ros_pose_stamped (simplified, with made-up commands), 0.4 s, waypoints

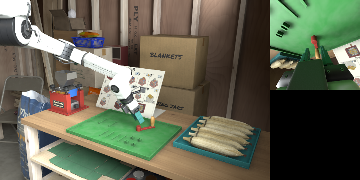R 809 -238 72, 43 -26 -87, 51 86 0, 38. Base. Camera -173 -808 544, 82 50 -27, 52 -85 2
pose: {position: {x: 0.8091, y: -0.2381, z: 0.0717}, orientation: {x: 0.257, y: 0.931, z: -0.069, w: 0.250}}
gripper: {position: 0.0384}
base: {forward: 0.0000, left: 0.0000, turn_left: 0.000}

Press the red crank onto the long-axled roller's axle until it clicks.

pose: {position: {x: 0.8108, y: -0.2377, z: 0.0553}, orientation: {x: 0.257, y: 0.932, z: -0.067, w: 0.247}}
base: {forward: -0.0002, left: 0.0000, turn_left: 0.000}
